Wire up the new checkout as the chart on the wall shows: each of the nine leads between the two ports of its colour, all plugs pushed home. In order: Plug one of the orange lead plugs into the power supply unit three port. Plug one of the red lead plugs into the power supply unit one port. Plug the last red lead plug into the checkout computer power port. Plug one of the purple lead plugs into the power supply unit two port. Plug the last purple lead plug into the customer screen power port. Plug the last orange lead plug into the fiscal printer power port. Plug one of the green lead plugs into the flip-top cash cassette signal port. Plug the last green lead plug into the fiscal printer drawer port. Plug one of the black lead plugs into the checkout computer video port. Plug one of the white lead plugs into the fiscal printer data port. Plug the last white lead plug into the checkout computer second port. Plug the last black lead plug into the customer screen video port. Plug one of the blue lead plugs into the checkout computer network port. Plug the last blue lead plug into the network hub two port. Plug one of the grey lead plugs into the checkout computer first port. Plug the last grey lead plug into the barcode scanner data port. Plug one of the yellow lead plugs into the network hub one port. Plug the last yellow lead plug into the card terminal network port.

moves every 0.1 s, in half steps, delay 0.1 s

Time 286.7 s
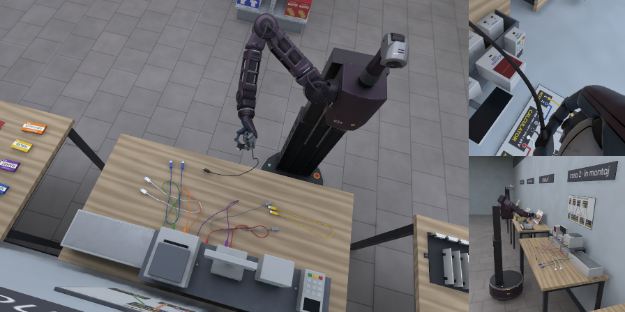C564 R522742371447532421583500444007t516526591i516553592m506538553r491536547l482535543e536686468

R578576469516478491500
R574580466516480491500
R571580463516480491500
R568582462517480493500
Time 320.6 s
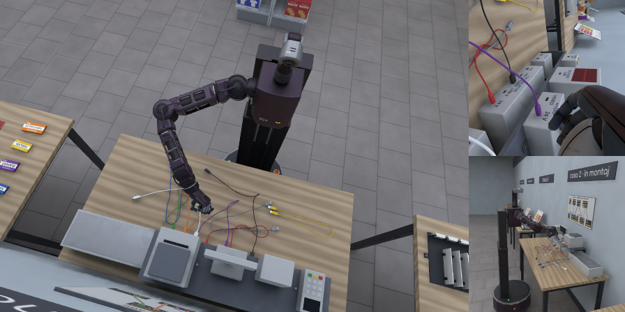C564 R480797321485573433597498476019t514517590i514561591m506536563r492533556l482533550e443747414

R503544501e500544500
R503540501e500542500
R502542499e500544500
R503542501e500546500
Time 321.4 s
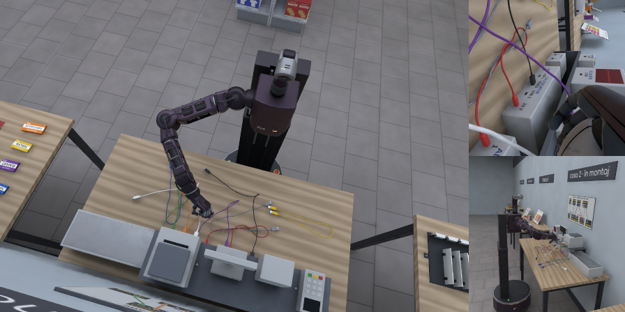C564 R480814321485573433597498476019t514517590i514561591m506536563r492533556l482533550e443765414

R503540501e500542500
R503542501e500544500
R503542501e500544500
R503540501e500544500
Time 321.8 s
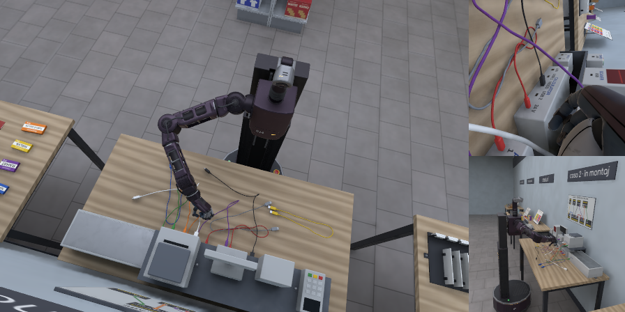C564 R480823321485573433597498476019t514517590i514561591m506536563r492533556l482533550e443773414

R503534501e498540501
R503524501e498532501
hold
hold
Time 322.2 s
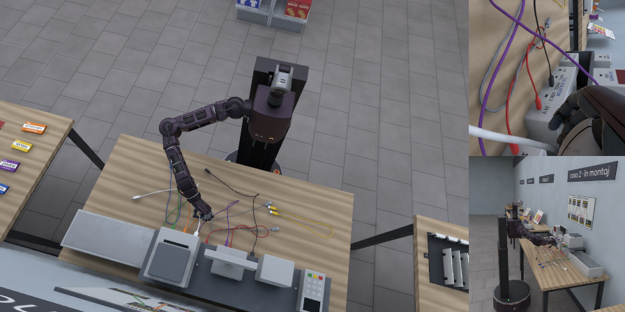C564 R480828321485573433597498476019t514517590i514561591m506536563r492533556l482533550e442779415

hold
hold
hold
R494468502500504500500
R487432506500510500500
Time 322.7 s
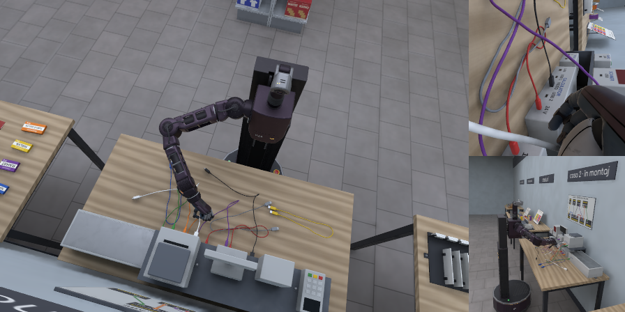C564 R480828321485573434597498476019t514517590i514561591m506536563r492533556l482533550e442779415

R477396512498516501500
R466382517498520501500
R441388525498526501500
R417410534500530500500
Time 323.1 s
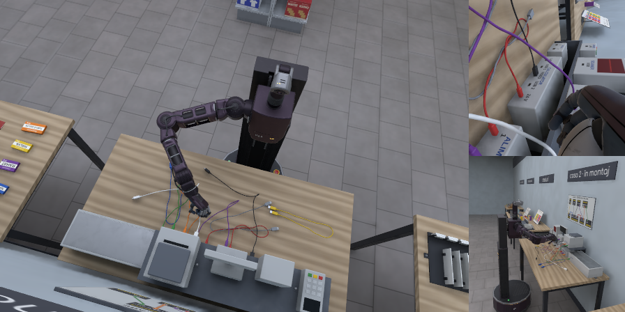C564 R473807324477572435594498465019t514517590i514561591m506536563r492533556l482533550e439770422

R396446543501532502500
R384474548499534503500
R377492549499536503500
R377500549499536503500
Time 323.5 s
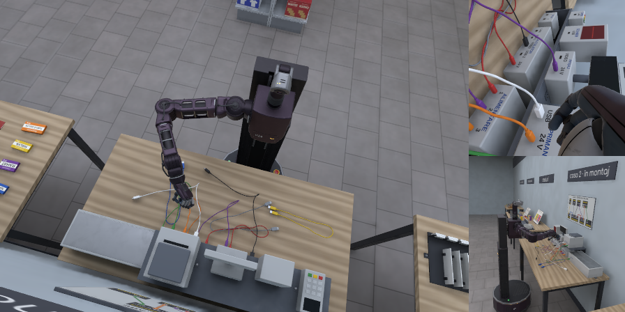C564 R451797332463572441583498445019t514517590i514561591m506536563r492533556l482533550e438764436

R379502548499536503500
R379504548499536503500
R377506549499538503500
R378514546499538503500
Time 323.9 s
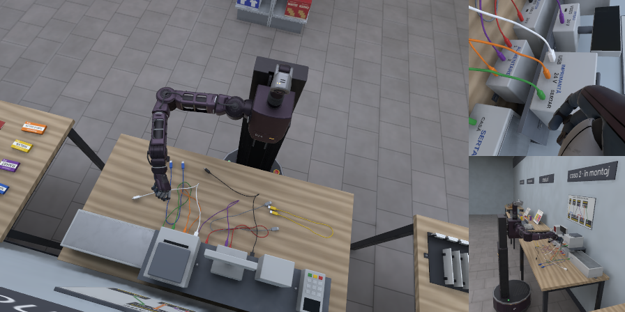C564 R426798342449571452567499426019t514517590i514561591m506536563r492533556l482533550e439760446

R389540541501536502500
R403570538501534502500
R429602526502530504500
R451622517500528504500
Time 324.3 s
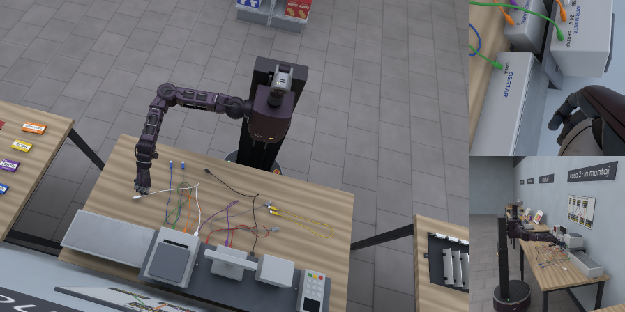C564 R404808351438571466547499412019t514517590i514561591m506536563r492533556l482533550e439761446

R470622511499524503500
R483612505501518502500
R489596505500512500500
R493576503500506500500
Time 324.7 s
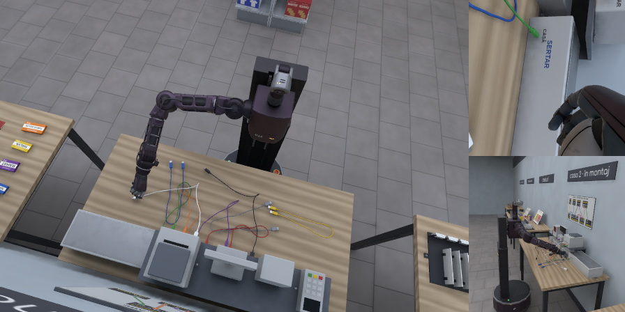C564 R397831354432570476534500406019t514517590i514561591m506536563r492533556l482533550e438768440

R497548503
hold
hold
hold
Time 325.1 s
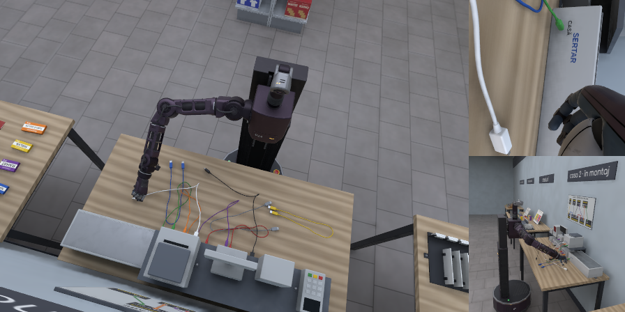C564 R396839354432570477532500405019t514517590i514561591m506536563r492533556l482533550e439772438

hold
R493524503500502500500
R485548506501504502500
R488560507501504502500
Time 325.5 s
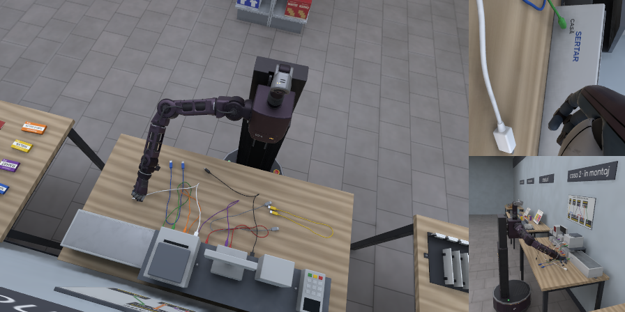C564 R394844355432570478531500405019t514517590i514561591m506536563r492533556l482533550e439776437

R494552507498504501500
R498532510
R497512514
R496498515
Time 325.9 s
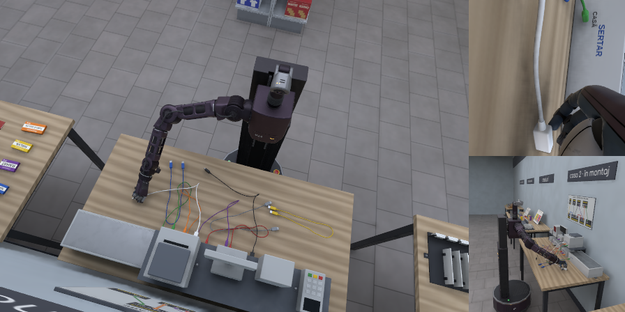C564 R393851357431569479529499404019t514517590i514561591m506536563r492533556l482533550e441782437

R497498514
R497498514
R497496514
R500486511
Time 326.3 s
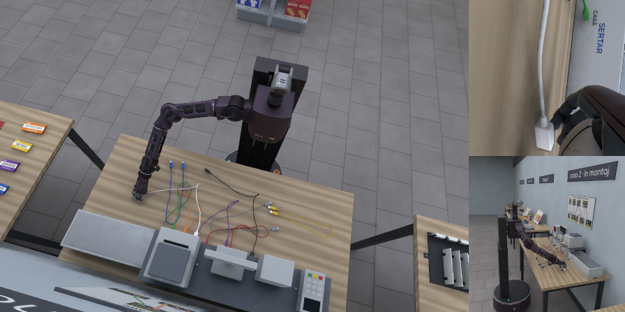C564 R392851360431569479529499404019t514517590i514561591m506536563r492533556l482533550e441782439

R502472504
R507462495
R509460490
R512468488
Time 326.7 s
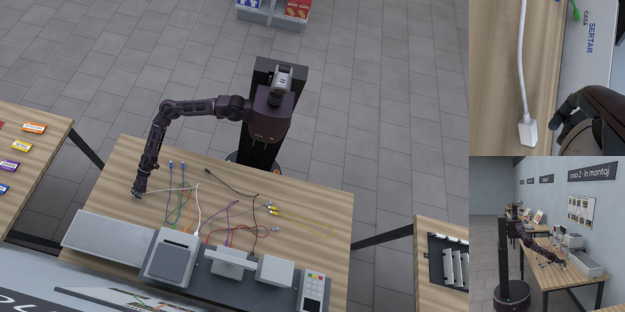C564 R392845359431569479529499404019t514517590i514561591m506536563r492533556l482533550e440776440

R513476490
R510486493
hold
hold
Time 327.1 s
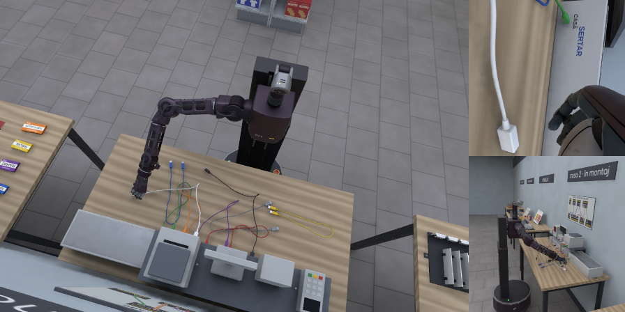C564 R394841358431569479529499404019t514517590i514561591m506536563r492533556l482533550e439774440

hold
R499512478502508499500
R498526460502516499500
R498536460503516501500
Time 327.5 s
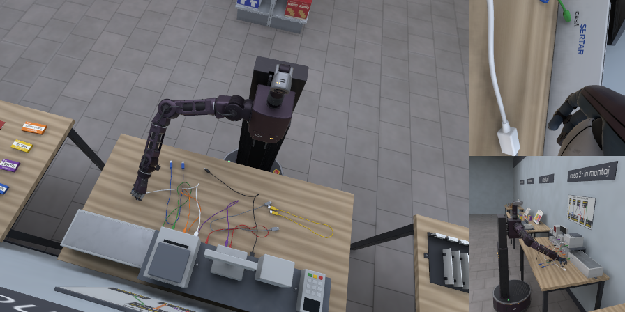C564 R393844354431570482524500403019t514517590i514561591m506536563r492533556l482533550e440777436

R499538478501510502500
R501524493
R504508498500502500500
R505502496
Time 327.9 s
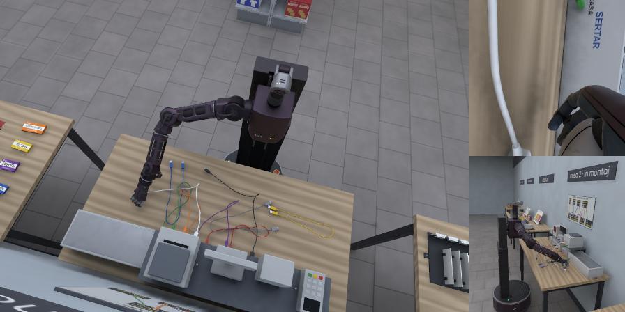C564 R393849351429570486520500402019t513517590i514561591m506536563r492533556l482533550e441783432

R504500489e499498487
R504502485e500500485
R504502483
R504502485
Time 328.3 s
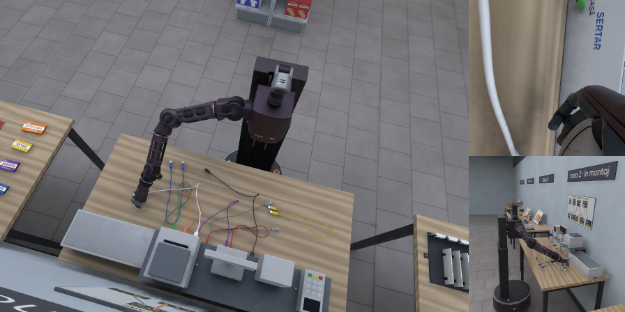C564 R394849349430570486520501402019t513518590i514561591m506536563r492533556l482533550e441783430

R503498488
R503484488
R504472494
R505462511
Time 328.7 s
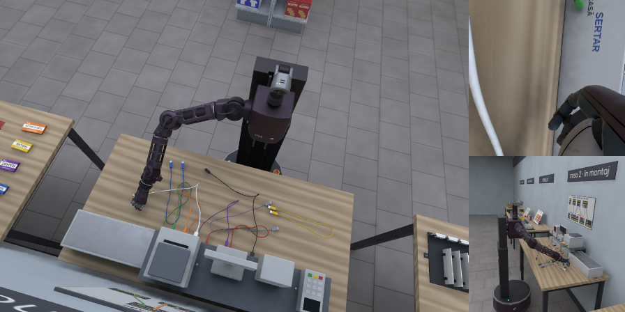C564 R394847346430570486520501402019t514517590i514561591m506536563r492533556l482533550e441782428

R505460531
R506466539
R505474537
R505486522
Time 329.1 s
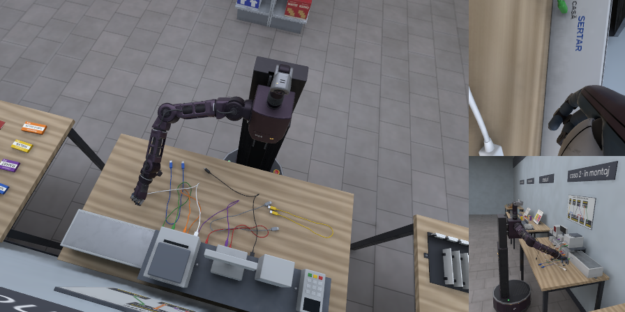C564 R395840354429570486519501402019t514517590i514561591m506536563r492533556l482533550e439775436

hold
hold
hold
hold
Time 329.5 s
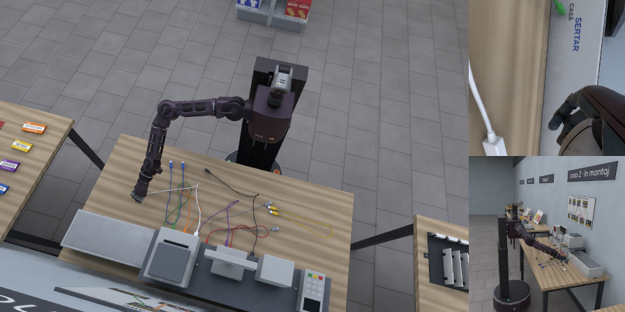C564 R395840354430570486520501402019t514517590i514561591m506536563r492533556l482533550e439774437

R492516492498508501500
R484532487498514501500
R486540487498514501500
R492536492500508500500
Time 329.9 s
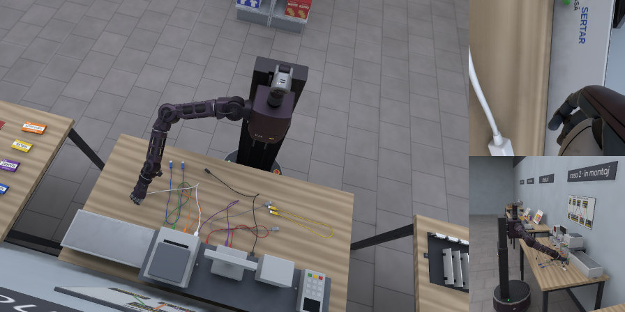C564 R392845352429570491513500401019t514517590i514561591m506536563r492533556l482533550e440780433

R499522498
hold
hold
hold
hold
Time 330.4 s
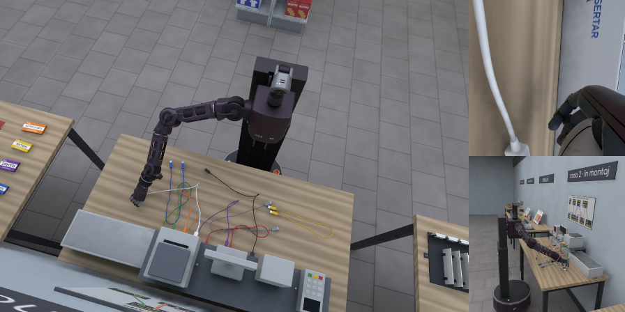C564 R392848352429570492511500401019t514517590i514561591m506536563r492533556l482533550e441782431

R502500499
R502504499
hold
R503506501
R503506501
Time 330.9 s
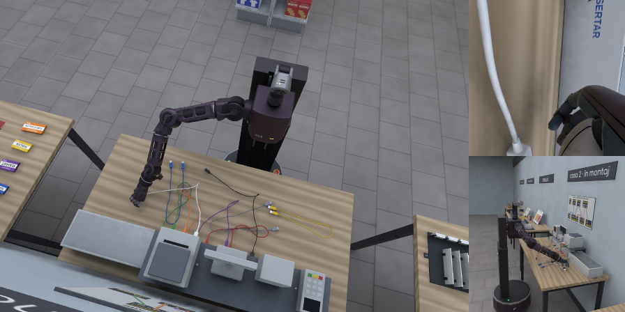C564 R392849352429569492511500401019t513517590i514561591m506536563r492533556l482533550e441782431

R502498499
Rt501500501
Rt501500501
hold
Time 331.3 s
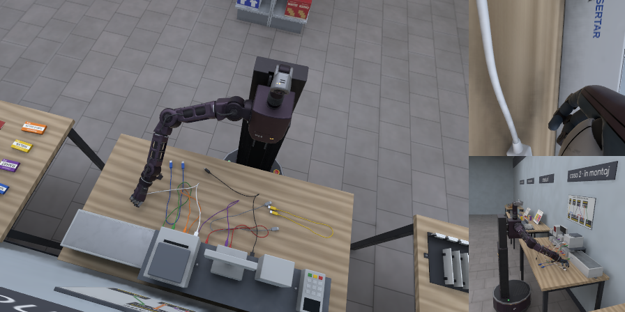C564 R392849352429570492512500401019t513518591i514561591m506536563r492533556l482533550e441782431

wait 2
R503500497
R503500492
R504500489
R504502489t501500500
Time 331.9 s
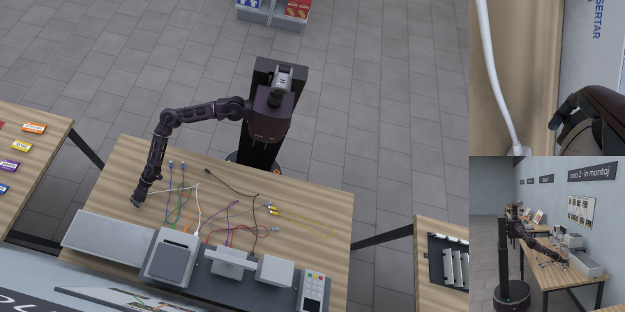C564 R392849350429570492511500401019t513518591i514561591m506536563r492533556l482533550e441783430

R502502490
R502502490t502500500
R502504490
R502504490
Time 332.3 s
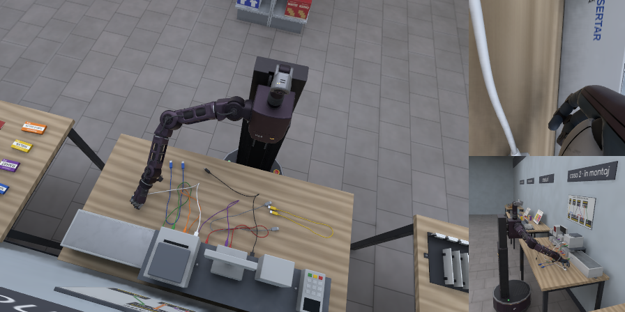C564 R392849348429570492511500401018t513518590i514561591m506536563r492533556l482533550e441784428

R502504490
R500504491
hold
hold
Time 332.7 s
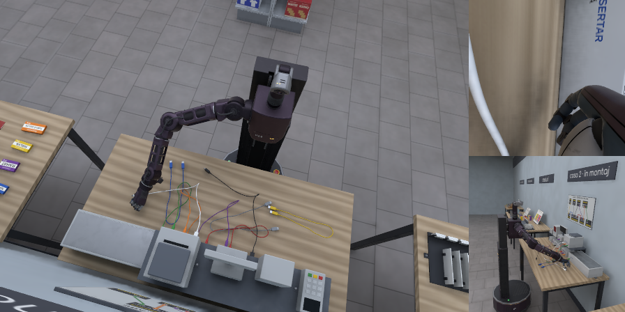C564 R392850347429570492512500401019t514518590i514561591m506536563r492533556l482533550e442785427

hold
R501484502498500501500t501489501i499510502
R502466506496500502500t501486502
R502462519494502502500t499489502
